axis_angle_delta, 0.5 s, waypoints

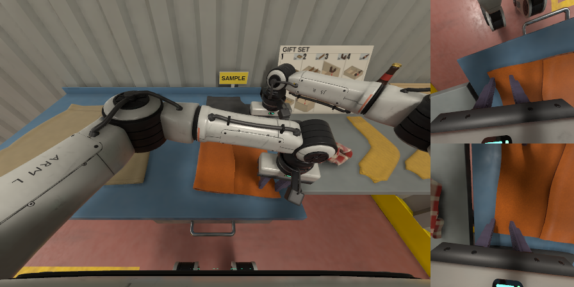R 560 -188 839, 0 0 -100, 8 100 0, 40. L 356 -176 837, 14 -2 -99, 18 98 0, 40. Base. Head 0 49. Camera 148 0 1282, 66 0 -75, 0 -100 0

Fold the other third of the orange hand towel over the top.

right position: 0.1 0.2 -0.5; rotation: -0.15 -0.17 -0.98 0.1
left position: 0.0 0.0 -0.1; rotation: -0.03 -0.05 -1.00 0.3
base: 0.0 0.0 0.0
head: 0.1 0.0
